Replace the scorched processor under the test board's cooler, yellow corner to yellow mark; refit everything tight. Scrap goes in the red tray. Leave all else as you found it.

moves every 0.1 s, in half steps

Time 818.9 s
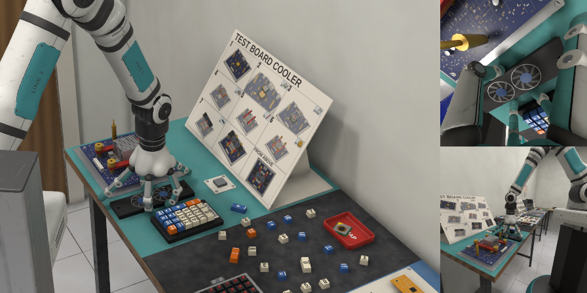C534 R472767593500600500550500413063t500461647i613463629m523532647r477532647l387463629e439619549

Rt500504499i499500501m498497499r502497499
Rt500511496i497501503m495493497r506492497l503501502
Rt500518494i494502506m492489495r509488495l506502505
Rt500518493i492503507m492488495r508488495l508503507
Ri493502506r508487495l506502505
Ri494502505m493487496l503501503
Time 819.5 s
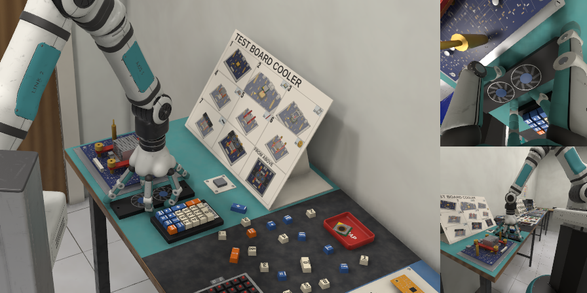C534 R472767593500600500550500413059t500462646i605466636m521531646r478531646l398467638e439619549

Ri494502504
Rl502501501
Rl504501502
R500494498i494502504r507487495l505502504
R500484498l506502504
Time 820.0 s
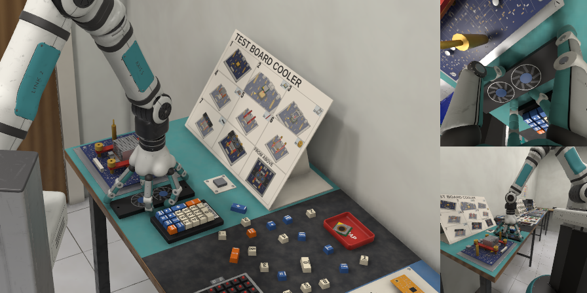C534 R472767593500600500550500413059t500462646i602467638m521531646r478531646l398467639e439619549

R500468500500498500500
R498448502500494500500i494502504m494487495l502501501
R493432514500482500500
R484420532500464500500
R477420548500446500500
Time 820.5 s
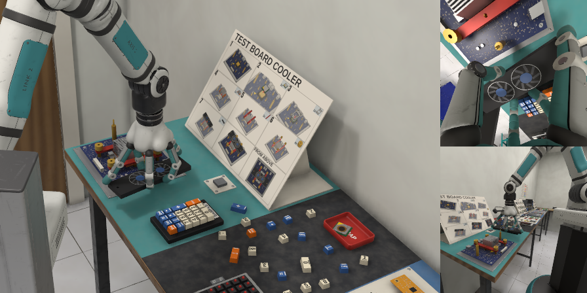C534 R470753597500600500562500421059t500462646i602467638m522531646r479531646l400468640e432613542

R473430559500434500500r506486495
R472444563500428502500
R472454563500428502500
R472462563500428500500
R470470563500428500500
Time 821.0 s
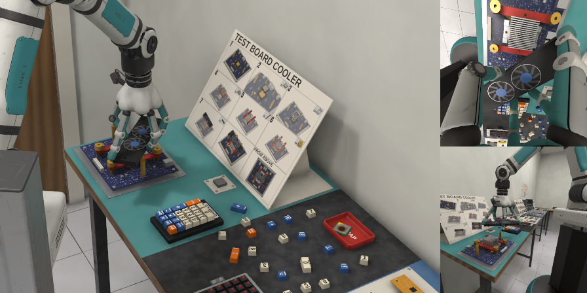C534 R462738615500600500598500481059t500462646i602467638m522531646r478531646l400468640e427612543

R470478563500428500500
R472486563500428500500
R474498561500430500500
R475516556500434502500m495486495r505486495
R480530543500450502500
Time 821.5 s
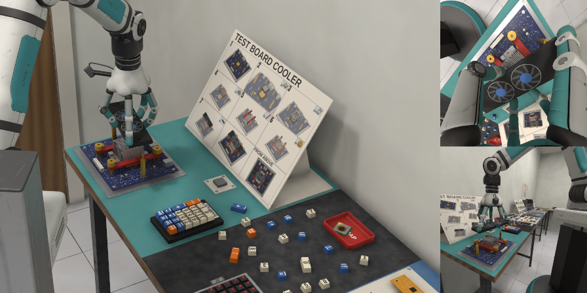C534 R455738632500600499590500543059t500462646i602467638m522531646r478531646l400468640e425616553

R490540522502472500500
R497538507502488500500
R500528500
R500514498
R500504498
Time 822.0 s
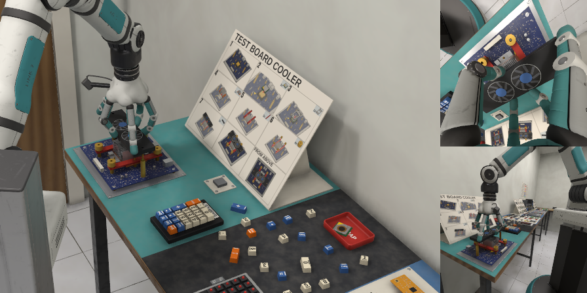C534 R454746634500600500586500551059t500462646i602467638m522531646r478531646l400468640e426621558

hold
hold
R502504498
R501508496498500502500
R501512496
R502512498
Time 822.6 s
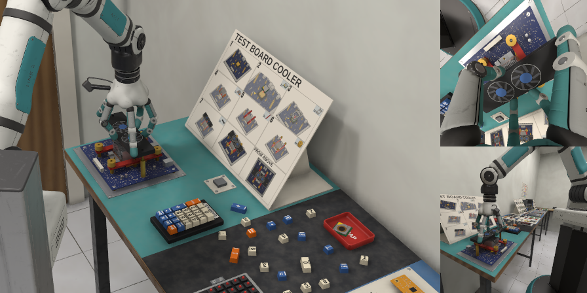C534 R454747634499600499586501551059t500462646i602467638m522531646r478531646l400468640e427622559

R500512498m495486495r504485495
R500512498
R500512498
R500510498
hold
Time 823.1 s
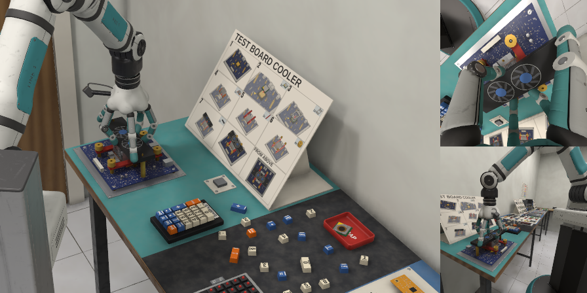C534 R454751634499600499586501551059t500462646i602467638m522531646r478530646l400467640e428623561

R500500498
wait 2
R502500498t500509497i497501502m498493498r502493498
Rt500501500i500500501m500499500r500499500l499500500
Rt500499500m500501500r500501500
Ri499500500m500501500r499501500
R500498498t500500499i497501502m500501500
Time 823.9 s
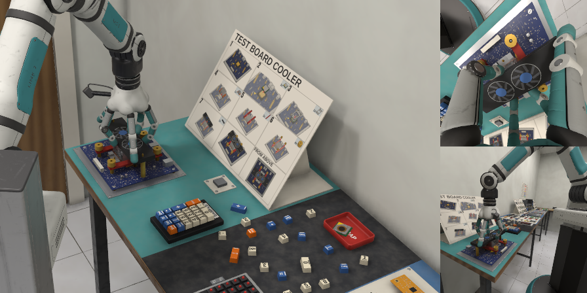C534 R454752634499600499586501551063t500460647i602466638m522532646r478532646l399467639e428623561

R500496498t500499500i496502503m501501500r498501500
R500486498t500496500i501500499m504504500r496504500
R502470498t500491500i506498495m506507500r494507500l493498495
R502446498t500489500i513496490m507508500r494508500l495498496
R498428492t500489500m507509500r493509500l490497492
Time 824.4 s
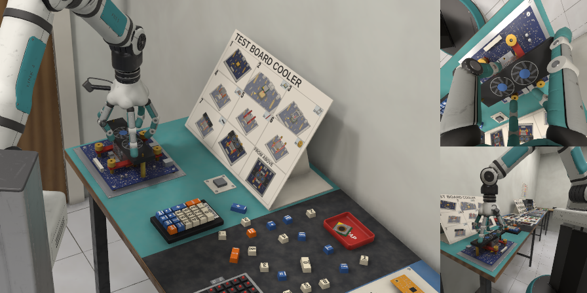C534 R454746634499600499586501551079t500452647i601467639m527538647r472538646l397467638e427621558

R491418475t500490500i508497493m507509500r493509500l494498495
R485418458t500489500m507510500r493510500
R480432443i504499496m506507500l496498496
R477452439i504499496l495498495
R481466449m502502500
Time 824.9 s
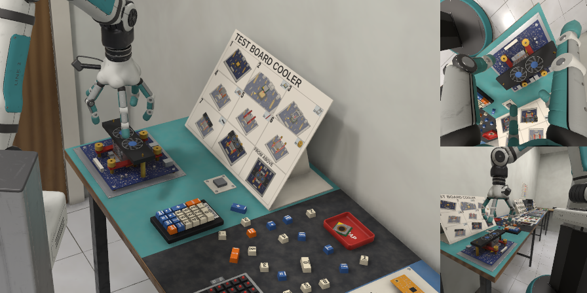C534 R450727623499600500586501551108t500438647i607465635m536550647r464550647l390464632e421610542

R489474466r499501500
R494482479
R497488486
hold
hold
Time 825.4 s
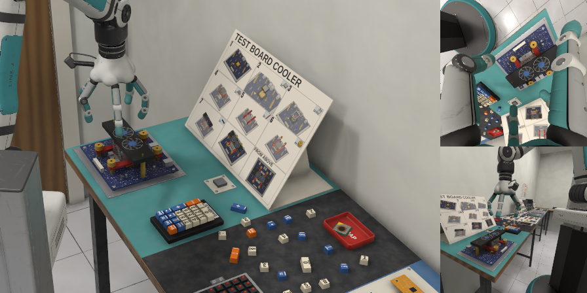C534 R448723617499600500586501551109t500437647i607465635m537551647r463551647l387463629e418607536

hold
R500498498
hold
hold
hold
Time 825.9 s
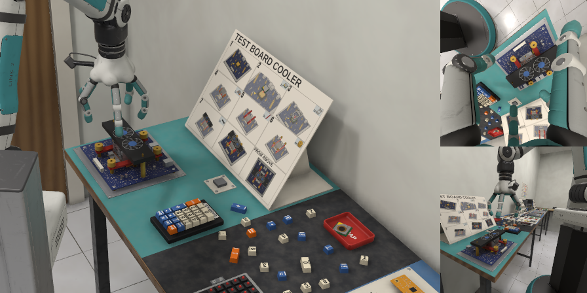C534 R448723617499600499586501551109t500437647i607465635m537551647r463551647l387463629e418607536

hold
hold
hold
hold
hold
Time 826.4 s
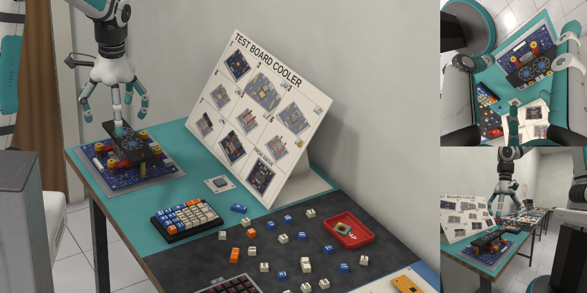C534 R448723617499600499586501551109t500437647i607465635m537551647r463551647l387463629e418607536

done
